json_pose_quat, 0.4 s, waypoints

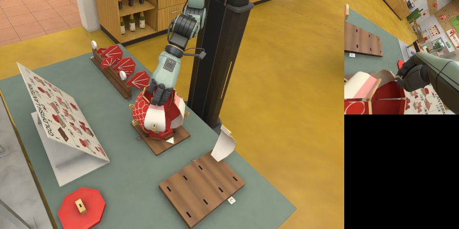R 487 287 991, 28 -19 -94, 73 68 7, 0, tips 19 47 149, 31 66 150, 8 67 150, -13 51 68. Base. Camera 850 794 1584, -44 -52 -73, -80 60 6
{"arm": {"position": [0.487, 0.287, 0.991], "rotation": [0.169, 0.396, 0.902, -0.034], "gripper": 0.000, "thumb": [0.019, 0.047, 0.149], "index": [0.031, 0.066, 0.150], "middle": [0.008, 0.067, 0.150], "ring": [-0.013, 0.051, 0.068]}, "base": [0.000, 0.000, 0.000]}

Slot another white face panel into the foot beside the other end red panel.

{"arm": {"position": [0.487, 0.287, 0.987], "thumb": [0.022, 0.060, 0.145], "index": [0.030, 0.059, 0.148], "middle": [0.007, 0.061, 0.147]}}
